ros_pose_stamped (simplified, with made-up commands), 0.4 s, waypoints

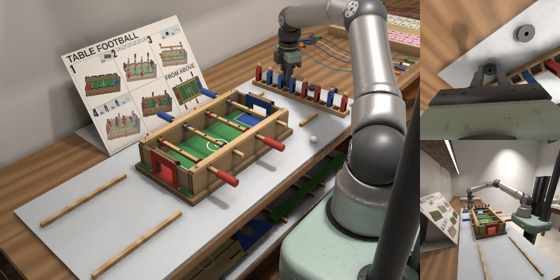R 545 -447 24, 0 0 -100, -87 50 0, 27. Base. Camera -188 711 715, 57 -59 -57, -74 -67 -4
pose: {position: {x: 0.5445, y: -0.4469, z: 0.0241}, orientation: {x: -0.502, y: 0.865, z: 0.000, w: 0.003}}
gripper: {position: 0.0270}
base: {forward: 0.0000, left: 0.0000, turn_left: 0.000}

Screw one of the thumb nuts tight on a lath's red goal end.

pose: {position: {x: 0.5440, y: -0.4460, z: 0.0451}, orientation: {x: -0.499, y: 0.866, z: 0.000, w: 0.003}}
gripper: {position: 0.0000}
base: {forward: 0.0000, left: -0.0006, turn_left: 0.000}
